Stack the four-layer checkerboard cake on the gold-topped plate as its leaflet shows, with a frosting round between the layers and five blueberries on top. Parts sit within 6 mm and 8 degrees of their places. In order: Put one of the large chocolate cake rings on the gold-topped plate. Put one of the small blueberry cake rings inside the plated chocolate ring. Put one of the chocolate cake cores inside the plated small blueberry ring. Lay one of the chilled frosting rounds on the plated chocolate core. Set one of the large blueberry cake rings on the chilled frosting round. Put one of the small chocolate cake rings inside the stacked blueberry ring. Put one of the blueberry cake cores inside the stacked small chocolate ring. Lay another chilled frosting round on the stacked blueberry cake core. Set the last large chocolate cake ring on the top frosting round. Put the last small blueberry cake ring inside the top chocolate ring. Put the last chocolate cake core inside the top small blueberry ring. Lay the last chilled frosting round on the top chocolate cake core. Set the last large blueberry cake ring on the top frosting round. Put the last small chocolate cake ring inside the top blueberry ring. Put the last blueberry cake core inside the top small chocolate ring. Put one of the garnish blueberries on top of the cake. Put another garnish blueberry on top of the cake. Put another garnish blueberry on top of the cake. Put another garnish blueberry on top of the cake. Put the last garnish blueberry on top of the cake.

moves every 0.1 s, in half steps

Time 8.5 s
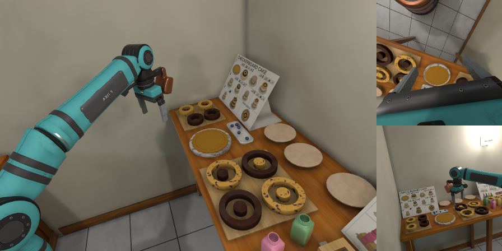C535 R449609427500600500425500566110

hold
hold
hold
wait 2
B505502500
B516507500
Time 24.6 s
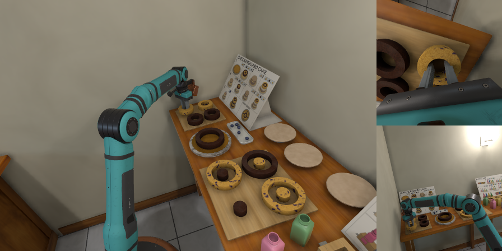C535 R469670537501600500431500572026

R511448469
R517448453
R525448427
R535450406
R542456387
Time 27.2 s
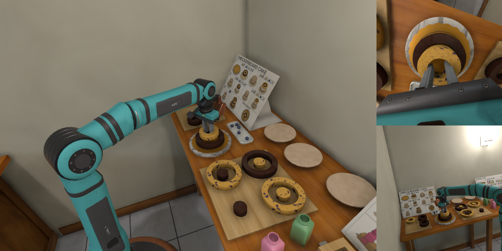C535 R499661458500600500431500572026

R499530501
R499530499
R499530499
R499524499
R499518499
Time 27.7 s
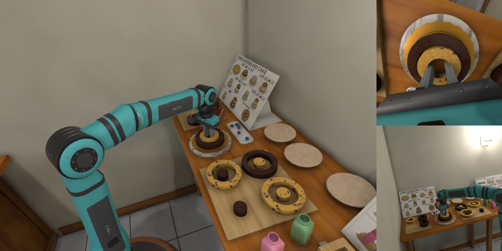C535 R499668458500600500431500572026

hold
R499502499
hold
R499498499500502500490
hold
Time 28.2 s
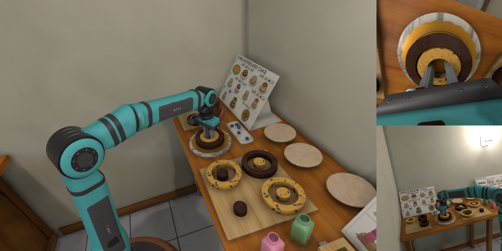C535 R499669458500600500431500572018

hold
hold
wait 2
R499476499
R498454496
R501430479
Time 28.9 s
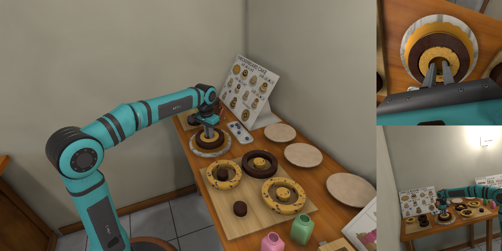C535 R499665458500600500431500573016

R504424455
R512434420
R520450392500500500540
R523470373
R523482365
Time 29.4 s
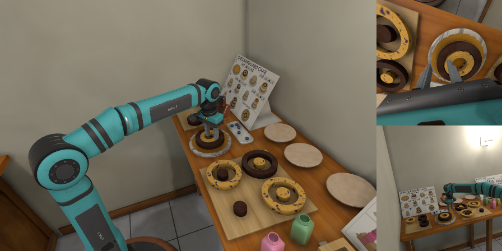C535 R503654439500600500431500573048

R522492364
R523498362
R523502362
R525506364
R522510364
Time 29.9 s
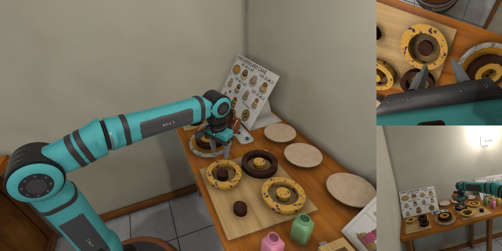C535 R508654409499600501431499573056

R523512365
R522514364
R525516364
R522520364
R523524365
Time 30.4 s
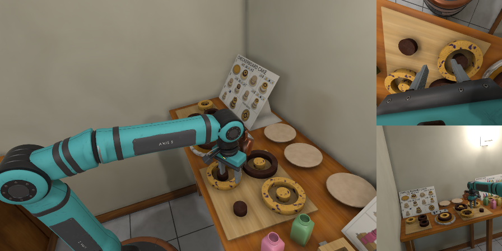C535 R513658380500600501431499573056

R522526375
R521528388
R515524415
R510518440
R503510467
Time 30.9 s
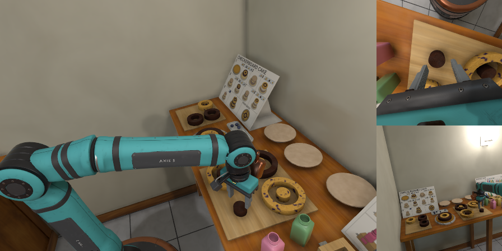C535 R517663361500600501431499573056

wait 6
R497498500
hold
hold
R496512502501500499500
R497524503
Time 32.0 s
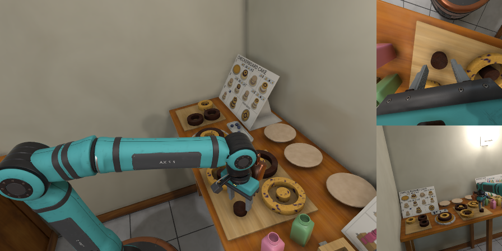C535 R517664360500600500431500573056

R496532502
R499528501
R497518500
hold
hold
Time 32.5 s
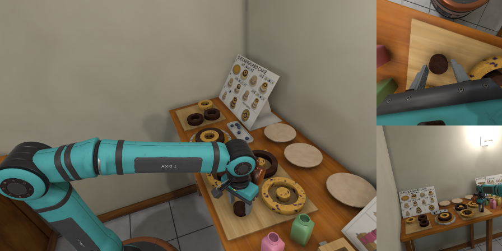C535 R517670360500600500431500573056

hold
R499498499500500500487
hold
hold
hold
hold
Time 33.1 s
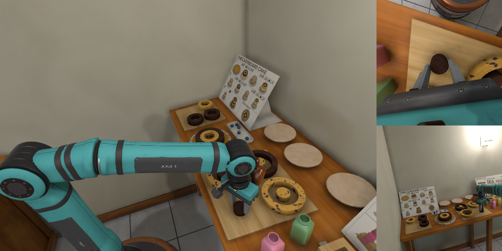C535 R517670360500600500431500573044

hold
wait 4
R496480502
R496460507
R492440523
R490434540
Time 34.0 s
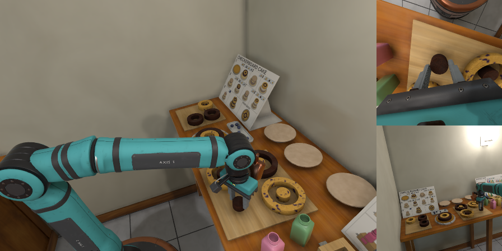C535 R516663362500600500431500573044

R490452537
R494474521
hold
hold
R495496517
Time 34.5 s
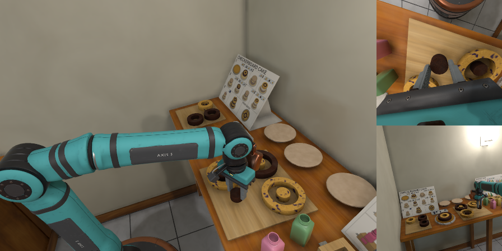C535 R516659366500600500431500573044

R491492538
R485488571
R481484595
R478484617
R477484624
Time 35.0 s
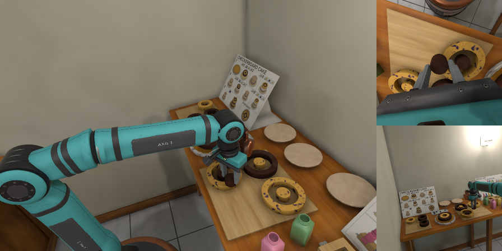C535 R513656384500600500431500572044

R475484628
R475486628
R475488628
R475488628
R475488628
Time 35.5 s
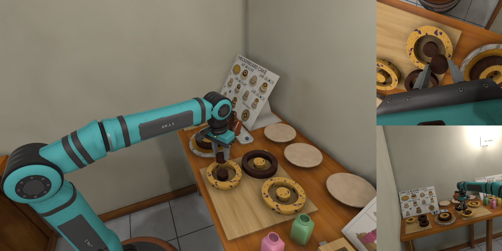C535 R508654411500600500431501572044

R474492629
R474494629
R475498628
R475500628
R477504627
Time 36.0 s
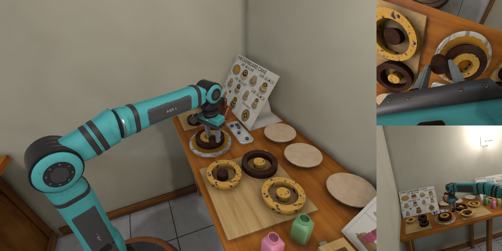C535 R503654439500600500431501572044

R476508618
R480512605
R484512578
R490512554
R495506526
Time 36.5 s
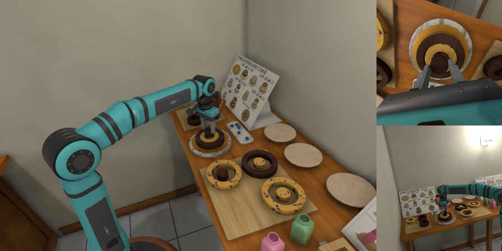C535 R500656458500600500431500573044

R497502511
hold
R499498499
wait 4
R500498497
hold
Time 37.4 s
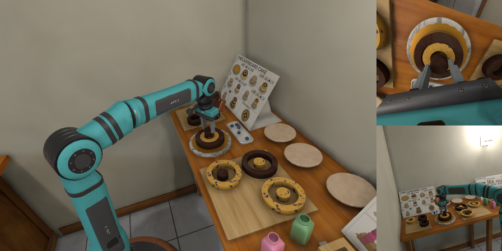C535 R500657459500600500431500573044

hold
R499496499
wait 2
R499500499
R497510497
R496520499
R496528499499500501500
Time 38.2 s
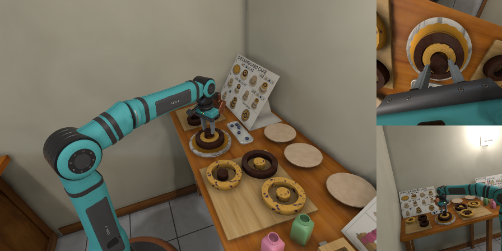C535 R499658458500600500431500573044

R497532500
R499530499
R499524499
hold
R499504499501500499508
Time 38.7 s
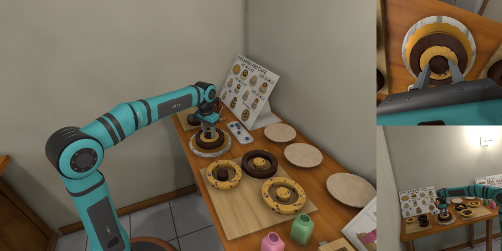C535 R499664458499600500431500573044

hold
hold
hold
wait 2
R506478494496500496500
R514458491491498489500
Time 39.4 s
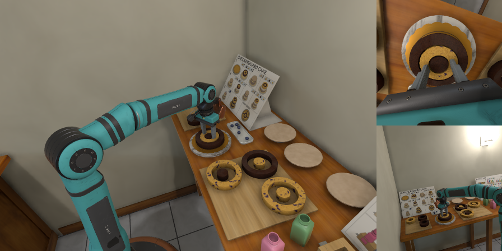C535 R499664458500600500431501573052

R533444482484496482500
R554448472480494475540
R579460462475494471540
R593470457473494468540
R600480453472494466500
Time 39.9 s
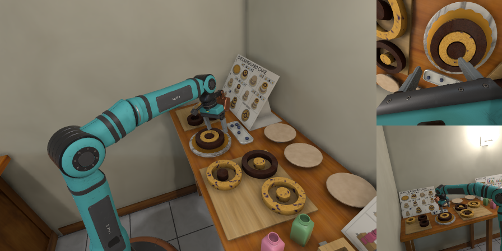C535 R512655452518597485431523568097

R604486451471492464500
R604492452469492463500
R603494451468492464500
R604498453469492464500
R604502454470492465500
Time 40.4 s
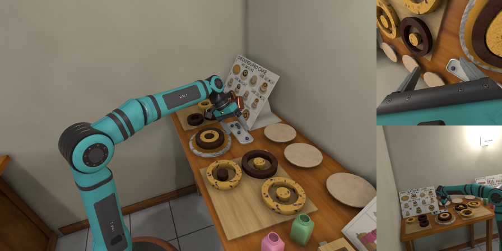C535 R534653442542584467437554556097

R603504453471492464500
R602506453471492464500
R601508455470492462500
R600508455469492463500
R599510457469492463500
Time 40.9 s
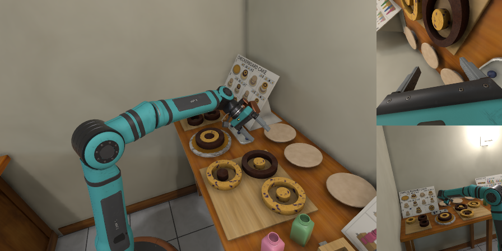C535 R556654433564562454452579539097

R597512458471492464500
R595516459471492467500
R586520462474492469500
R569520469482496479500
R548518479
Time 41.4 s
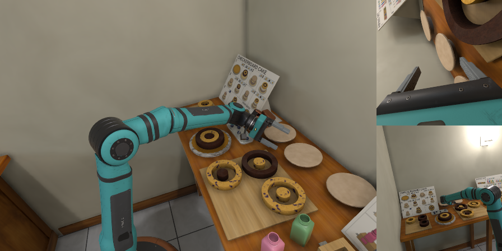C535 R576658424577536448470593520097

R525512488
hold
hold
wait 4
R496496501
hold
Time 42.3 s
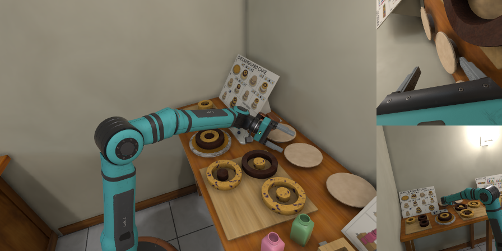C535 R580660423578534447471594519097

hold
hold
R506500494
R512504489502498499500
R519506485
R520506484
